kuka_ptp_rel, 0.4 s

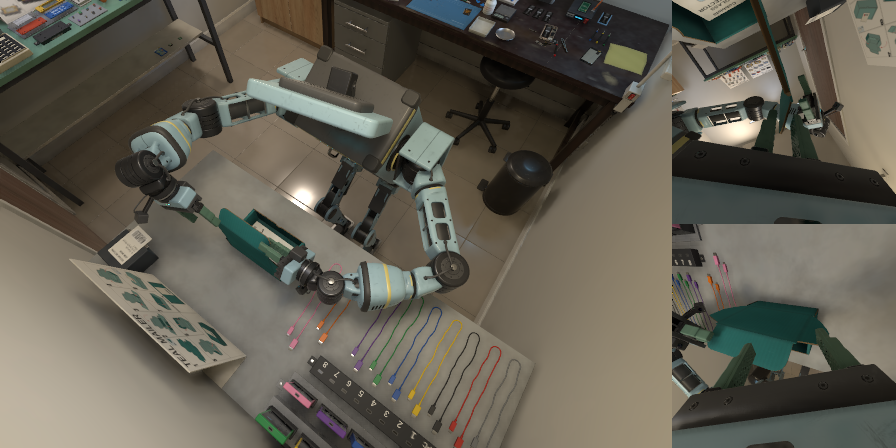R joints 137 18 -74 52 -68 106 -154, 609 -116 1097, -11 38 -92, 27 -88 -39, 85. L joints 117 48 -82 98 -8 38 -118, 554 61 1072, 6 -100 0, 81 5 58, 21. Torso joints 334. Base. Camera 702 416 1883, -34 -27 -90, -61 79 -1

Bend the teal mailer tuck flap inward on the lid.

R: PTP_REL {A1 0.00, A2 -0.07, A3 -0.02, A4 -0.13, A5 -0.02, A6 0.01, A7 -0.06}
L: PTP_REL {A1 -2.20, A2 0.01, A3 2.22, A4 0.43, A5 -2.57, A6 -0.20, A7 -5.97}
L: GRIP(0.0)
